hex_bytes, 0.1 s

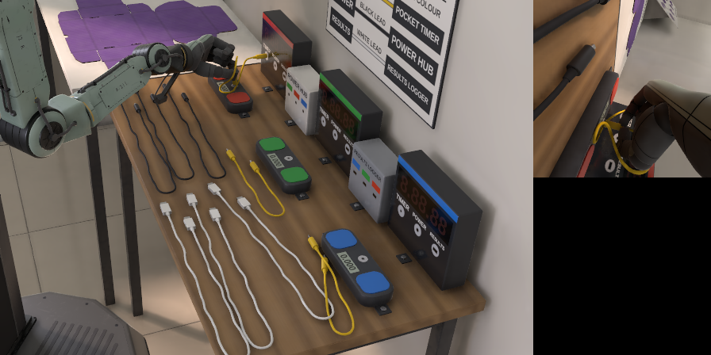R -35 860 1684, 92 38 10, -8 -7 99, 0, tips 19 45 128, 25 64 131, 8 54 76, -14 51 68. Base. Camera 1702, 2 57 82, 100 -4 0

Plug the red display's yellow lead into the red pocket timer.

7D78037EF8007FD7F6FF47FB7B68187F68608198007EC8218007EC82F800800800
